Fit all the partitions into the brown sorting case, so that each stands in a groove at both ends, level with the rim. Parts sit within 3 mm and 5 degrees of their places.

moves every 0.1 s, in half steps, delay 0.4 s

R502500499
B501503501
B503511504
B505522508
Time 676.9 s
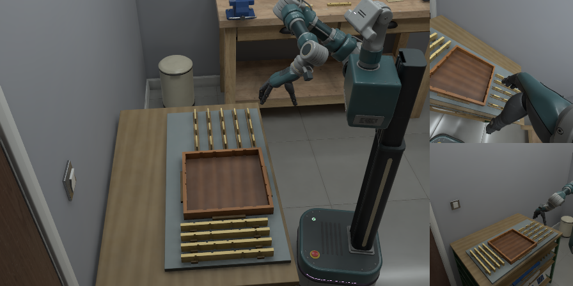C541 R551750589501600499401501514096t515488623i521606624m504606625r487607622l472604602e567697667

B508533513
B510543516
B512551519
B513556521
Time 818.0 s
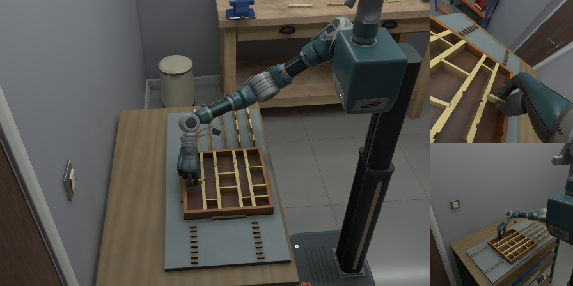C541 R473817555501600496497496400001t515538624i524553626m506555625r490543556l478542551e542753616

R502498500t502509497i499495498m500496498
Rt500499500i500499500m500499500
Ri500501500m500501500
Rt500498500i499501500m500501500
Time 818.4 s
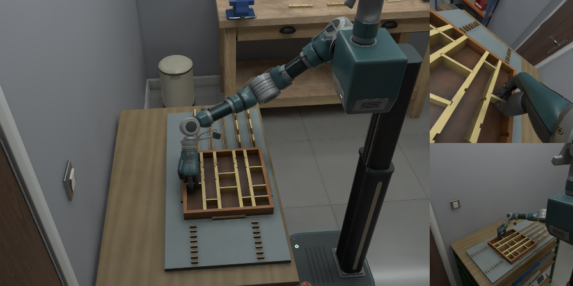C541 R473821555500600496497496400002t515538624i524553626m506556625r490543556l478542551e542754614

R502498500t500498500i499502500m500502500
Rt500497500i500502500m500502500
Rt500492500i501511499m500509499r500498504l501498502
Ri500511499l500499503
Ri499508499m500505500r500498507l501498506
R503496497i499502500l500499504
R504478499t501500500r500500504
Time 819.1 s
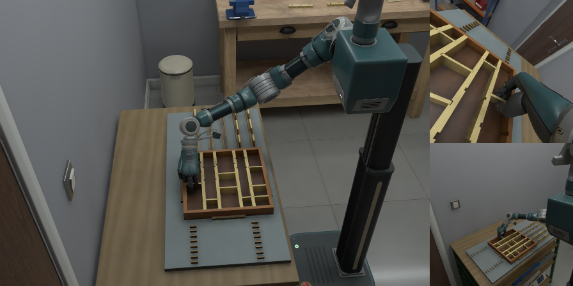C541 R473821556501600496497496400007t514535625i524556626m506558626r490543556l478542551e542753614

R503456505500502500500r500500502l500500502
R502452541500516500500r500500502
R500466582500532500500r500500502
R499482612502542500500l501500501
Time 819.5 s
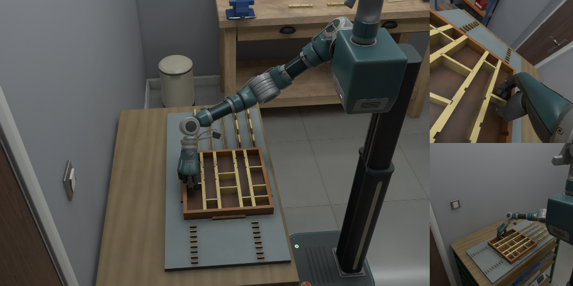C541 R473820556500600496497496400023t514528624i524566625m506565625r490541562l478540556e542753614

R499492620502546500500
R499498620500548500500l501500501
R499500620500548500500e549500581
R499500620502548500500
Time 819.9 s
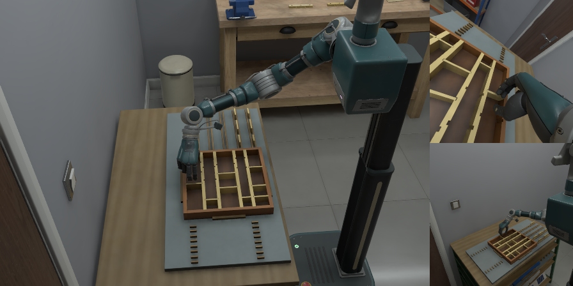C541 R473812564500600496485496401022t515528624i523566625m506565625r490541565l478540558e546756626

R499500620502548500500
R499500620501546498500
R499500620501546498500
R497500620500548500500
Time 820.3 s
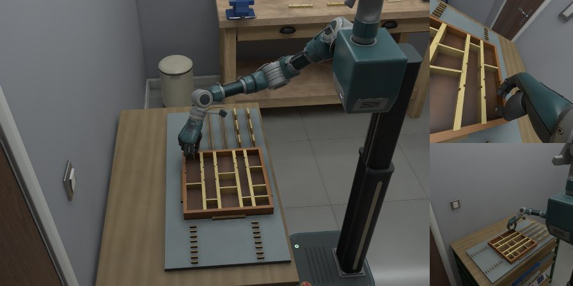C541 R472811591499600497452497413022t515528624i523565625m506565625r490541566l479540559e557758646

R499500620502548500500
R499498620502546500500
R499498620502546500500
R499502620501546498500
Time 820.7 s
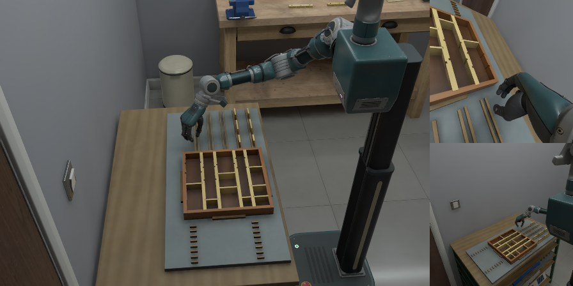C541 R472811618499600498424498435022t515528624i523565625m506565625r490541566l479540559e567756658

R498502614501544498500
R500514589502536500500
R501526555502524500500
R502522524
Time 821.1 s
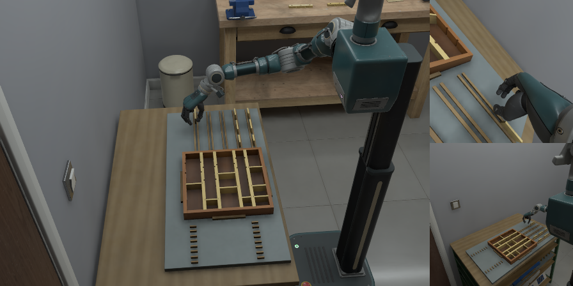C541 R471811644499600499406499466022t515528624i523565625m506565625r490541566l479540559e574754666

R501506506
R501498498500500502500
hold
hold
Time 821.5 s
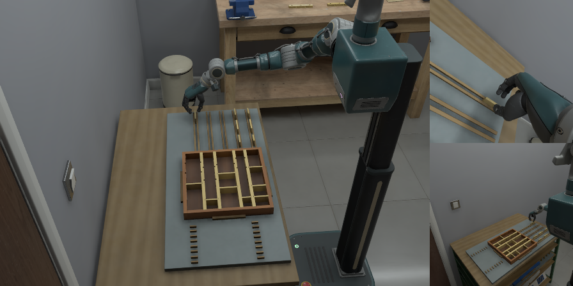C541 R471815664500600500400500492022t515528624i523565625m506565625r490541566l479540559e576753668

hold
hold
hold
R504516499t500505500i500496500m500495500
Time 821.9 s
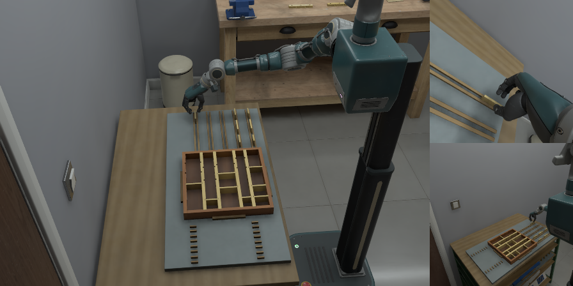C541 R471816665500600500400500493022t515528624i523565625m506565625r490541566l479540559e576753667

R506534499500502500500i500495500
R506532499t500505500i500495500m500495500
R503516497t500505500i500495500m500495500
Rt500505500i500495500m500495500
Rt500505500i500495500m500495500
Rt500505500i500494500m500494500
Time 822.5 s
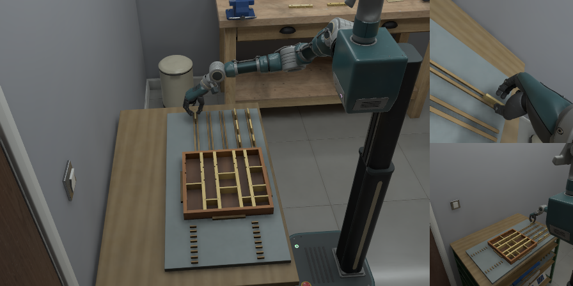C541 R471819665500600500400500493015t515532625i523563625m506562625r490541566l479540559e576754666

Rt499500500i500494500m500499500
Rt500505498i500498499m500498498
Rt501512496i499496498m499496497r500500498l500500499
Rt502519493i498494497m499493496r500500497l500500497
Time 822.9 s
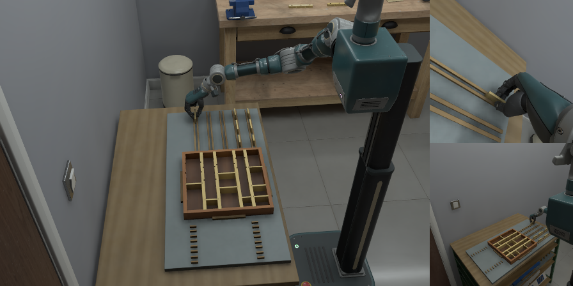C541 R471822665500600500400500494005t515537625i524557626m506556626r490541566l479540559e575755665

Rt502519493i498492496m499492496
R501494498m500491496r500500497
R503474497r500500497l501501498
R504448493500498500500l501501498
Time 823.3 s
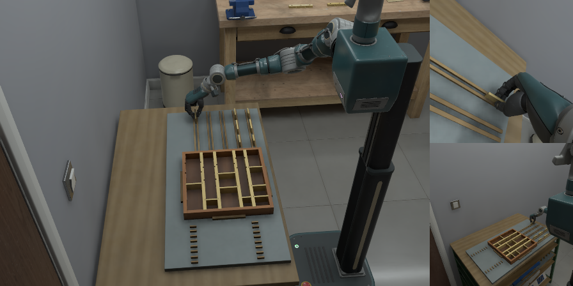C541 R471822665500600500400500494003t515537625i524555626m506555625r490541566l479540559e575755665

R513432470501486498500r500500497l501501498
R525430442503472495500l500500498
R536456413504456491500
R541484393505448488500r500501497l500500498
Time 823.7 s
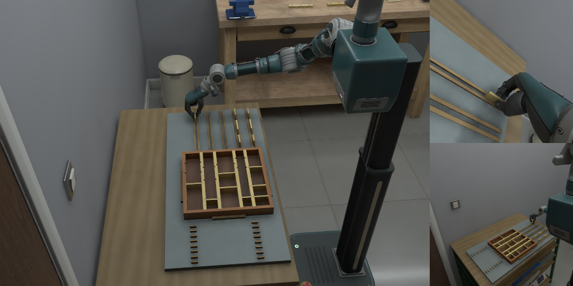C541 R471820665500600500400500494001t515539624i524555625m507555625r490541562l479540556e576754666

R543498384508444490500
R543498382508442492500
R545498382508444492500r500501499l500501499
R545498384508444492500
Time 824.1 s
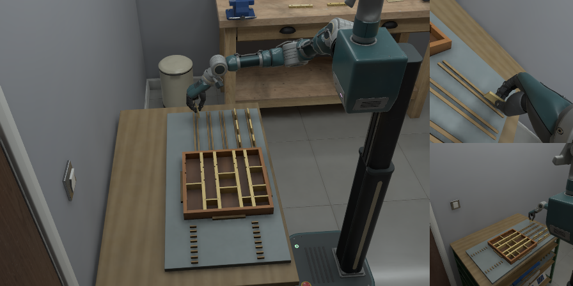C541 R475807654503600502403504474001t515539624i524555625m507555625r490541559l479540553e578750671

R545500384509444494500
R545500384511444493500
R545500384511444495500
R545498384512444497500
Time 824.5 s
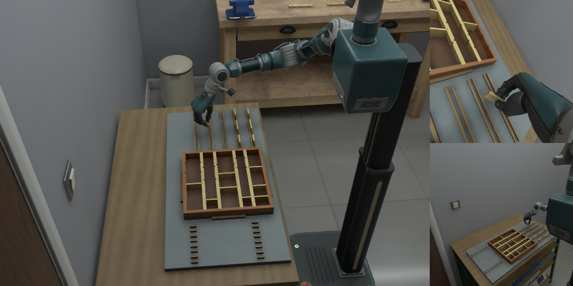C541 R485807630508599511423513438001t515539624i524555625m507555625r490542557l478541552e575751668

R548498387512446499500
R546500394510448500500
R534510415508460500500
R523516443506474500500
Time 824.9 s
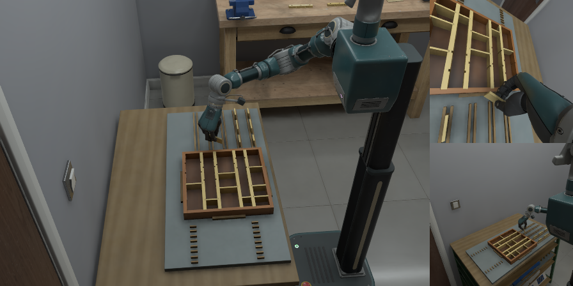C541 R494807605505598522456522413001t515539624i524555625m507555625r490542556l478542551e568754661

R514512472502486500500
hold
hold
R502500500
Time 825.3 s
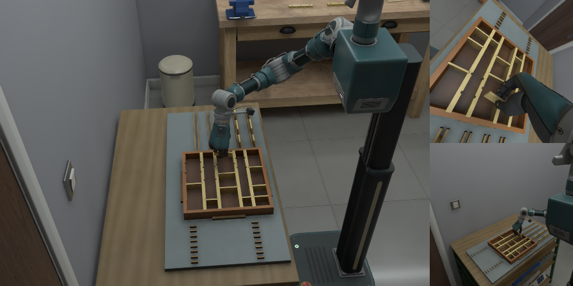C541 R502808584496595530491529405001t515539624i524555625m507555625r490542556l478542551e560757650

hold
hold
hold
R504510499494498501500
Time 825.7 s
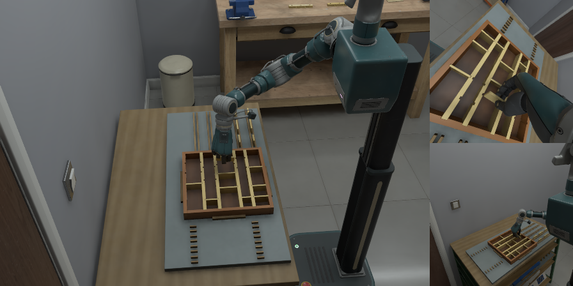C541 R504810580494595530497530405001t515539624i524555625m507555625r490542556l478542551e559758648

R504520499490496502500
R505518497
R506508492498498500500
R504502493497498497500
R501502498492498492500t503517493i498492497r500501499
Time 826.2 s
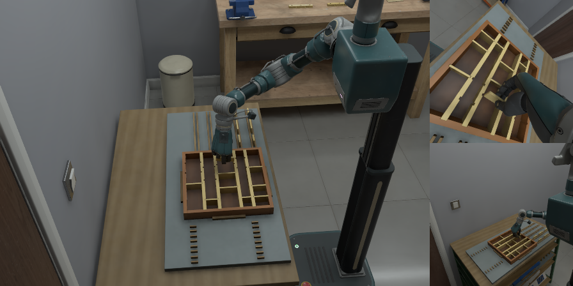C541 R504811580494596528497528404001t515539624i524555625m507555625r490542556l478542551e560758648

R500502500485492489500
R500502502477486491500
R502504510468490496500
R500506516463496499500
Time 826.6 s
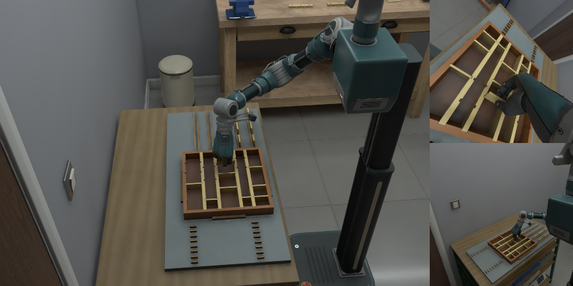C541 R504813579494597525499525403001t515539624i524554625m507555625r490542556l478542551e561759648

R501504514473500500500
hold
hold
hold
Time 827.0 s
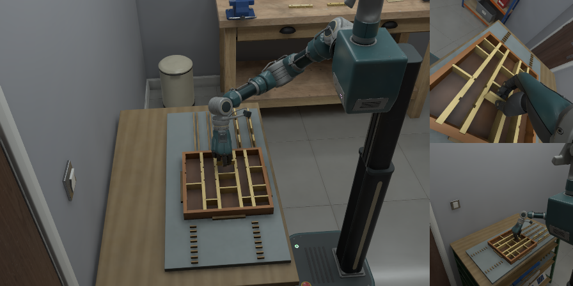C541 R504814580499600508507508401001t516539624i524555625m507555625r490543556l478542551e563759650

R502514500
R502528500
R502532500
R502526500
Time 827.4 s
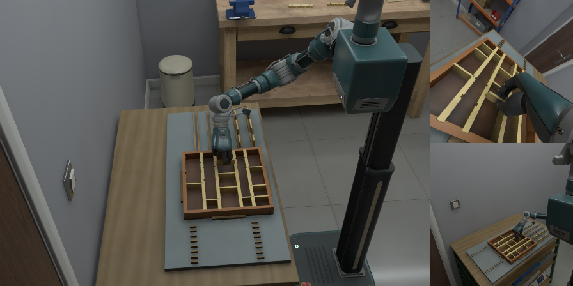C541 R504815581499600496507496400001t516539624i524555625m507555625r490543556l478542551e566760652

R502514500
R502504500
hold
hold
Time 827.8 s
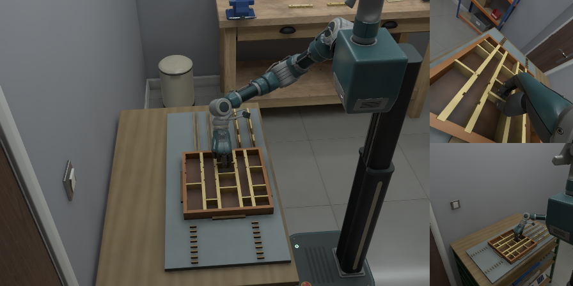C541 R504819581499600496507496400001t516539624i524555625m507555625r490543556l478542551e567761650

R502500500t501509498i499496499m499495498
Rt499500500i500499500m500499500
R502500500t500499500i500501500m500501500
Rt500499500i500502500m500502500
Rt500498499i500502499m500502499
Rt500498500i500503500m500503500
